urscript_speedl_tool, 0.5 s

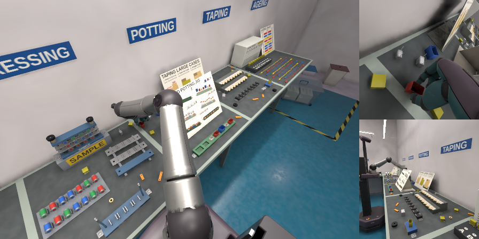R -243 720 707, 0 100 0, 49 0 87, 9, tips 15 29 125, 16 62 125, 6 43 69, -10 40 61, -22 40 56. Base. Head -45 44. Camera 759, 0 70 72, 100 0 0

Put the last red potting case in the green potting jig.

speedl(in_tool([-0.143, -0.043, -0.138, -0.05, -0.05, -0.49]), a=5)
rq_move(255)
set_thumb([0.000, 0.000, 0.000])
set_index([0.000, 0.000, 0.000])
set_middle([0.000, 0.000, 0.000])
set_ring([0.000, 0.000, 0.000])
set_little([0.000, 0.000, 0.000])
set_base([0.000, 0.000, 0.000])
set_head([0.00, 0.00])
